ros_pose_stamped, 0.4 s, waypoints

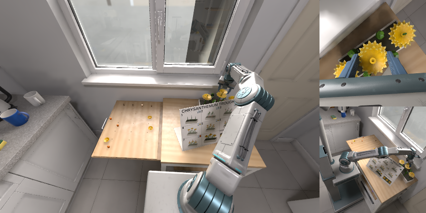R 744 -314 214, 25 -19 -95, -57 -82 1, 60. Base. Head 3 46. Camera 5 154 769, 70 3 -72, 5 -100 0
pose: {position: {x: 0.7439, y: -0.3138, z: 0.2139}, orientation: {x: 0.943, y: -0.293, z: 0.151, w: 0.053}}
gripper: {position: 0.0601}
base: {forward: 0.0000, left: 0.0000, turn_left: 0.000}
head: {pan: 0.049, tilt: 0.798}

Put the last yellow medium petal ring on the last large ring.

pose: {position: {x: 0.7459, y: -0.3158, z: 0.2122}, orientation: {x: 0.942, y: -0.292, z: 0.158, w: 0.059}}
gripper: {position: 0.0501}
